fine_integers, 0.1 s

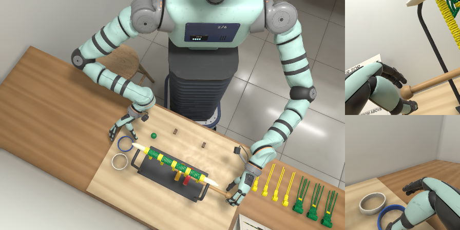R 439 -343 864, 73 1 -69, 7 -99 7, 81, tips 13 -11 103, 18 89 104, 4 89 105. L 663 77 937, 43 -53 -73, -81 12 -57, 38, tips 13 -14 105, 18 -65 105, 3 -65 105. Base. Camera 659 -131 1895, -30 -1 -95, -1 100 0
43948,-34296,86355,28506,1492,12308,8060,1268,-1073,10314,1766,8879,10434,373,8922,10509,66322,7739,93671,-17139,23282,-11453,3835,1261,-1383,10485,1789,-6455,10525,300,-6501,10522,0,0,0

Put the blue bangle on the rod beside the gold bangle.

44242,-34341,85690,28511,1488,12302,8060,1284,-1059,10309,1760,8878,10442,378,8939,10508,66318,7750,93672,-17143,23283,-11457,1944,1261,-2583,10485,1789,-5355,10525,300,-5401,10522,17,-11,1
